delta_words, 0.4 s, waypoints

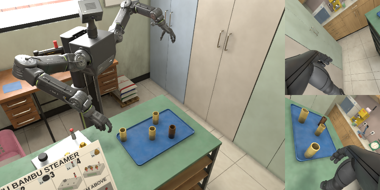R -215 784 723, -1 100 0, 96 1 -30, 54, tips 13 6 105, 20 73 105, 5 73 105, -9 34 56, -18 33 50. L 171 634 1459, 0 100 0, -89 0 45, 81, tips 13 10 103, 18 -89 104, 3 -90 105, -11 -90 102, -24 -88 86. Base. Camera 929, -1 62 79, 100 2 0

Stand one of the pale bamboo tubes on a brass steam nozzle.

R right 92 down 39 away 44 tipaway 0 open 1t500501499i500501500m500501500r500500499l501500500 B500500500
